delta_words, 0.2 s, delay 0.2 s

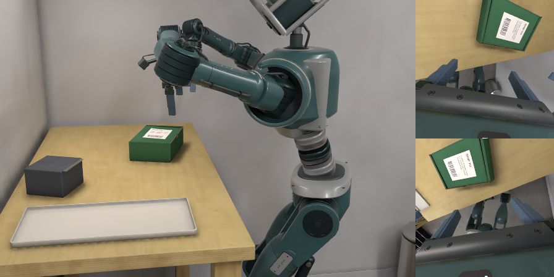R -62 303 1739, -4 94 -33, 12 33 93, 110. L -96 304 1475, 4 95 32, 13 -33 94, 110. Base. Camera 512, 0 27 96, 100 0 0

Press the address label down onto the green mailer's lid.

done
